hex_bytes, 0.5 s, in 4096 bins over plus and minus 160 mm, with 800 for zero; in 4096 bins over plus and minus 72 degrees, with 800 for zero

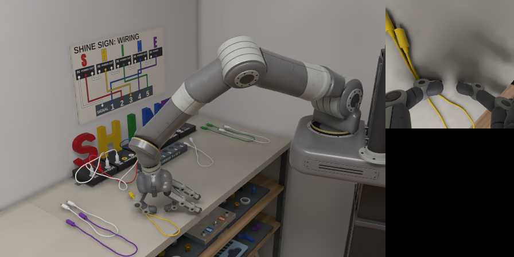R -110 797 1167, 11 98 18, 99 -12 5, 22, tips 0 -24 158, 30 125 156, 0 22 160, -30 123 158. Base. Camera 804, 0 40 92, 100 1 0

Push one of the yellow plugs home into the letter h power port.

67D78071B800800800D988007F0800800800800800800800800800800800800800
